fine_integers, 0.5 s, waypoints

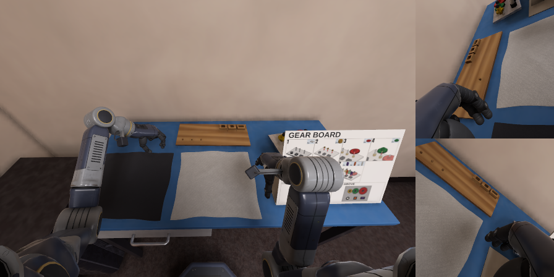R 386 -180 1011, 0 0 -100, 100 0 0, 96, tips 15 -12 123, 21 106 124, 4 106 125, -13 107 122, -28 104 102. L 554 225 964, 1 -7 -100, -57 82 -6, 38, tips 15 -20 124, 24 -73 125, 7 -73 125, -10 -40 66, -22 -39 59. Base. Head 0 46. Camera 112 3 1477, 70 0 -72, 0 -100 0
38558,-18046,101091,22200,22206,-39,9600,1495,-1203,12307,2111,10564,12424,395,10632,12533,-1254,10667,12163,-2815,10435,10224,55416,22496,96389,9403,-29825,1080,3763,1481,-2047,12440,2384,-7319,12537,661,-7300,12523,-960,-4021,6575,-2152,-3910,5924,0,0,0,23,7993

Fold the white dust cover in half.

38727,-18150,101002,22219,22222,-31,9600,1492,-1200,12307,2112,10562,12425,393,10631,12533,-1256,10666,12164,-2816,10434,10224,55577,22418,96319,9397,-29821,1027,3729,1495,-2049,12442,2379,-7333,12532,664,-7292,12523,-963,-4022,6579,-2107,-3918,5914,-750,350,360,27,7991
